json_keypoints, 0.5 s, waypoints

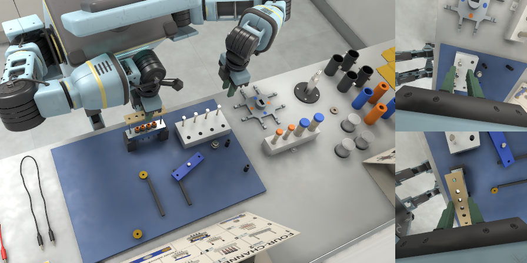R 390 -23 177, -4 -3 -100, 99 -10 -4, 29. L 425 253 181, 0 0 -100, 100 -9 0, 24. Base. Camera 943 -278 1066, -41 34 -85, 50 86 11
{"right": {"points": [395.6, -20.4, 296.8, 366.0, -21.0, 177.9, 414.9, -25.9, 175.9]}, "left": {"points": [425.0, 252.6, 301.4, 446.7, 250.9, 181.4, 402.6, 255.0, 181.5]}, "base": [0.0, 0.0, 0.000]}

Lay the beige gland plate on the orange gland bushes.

{"right": {"points": [398.0, -19.3, 284.7, 371.5, -21.5, 166.1, 410.3, -25.5, 163.9]}, "left": {"points": [425.1, 252.6, 301.4, 446.8, 251.0, 181.3, 402.7, 255.0, 181.5]}, "base": [-0.1, 0.2, 0.000]}
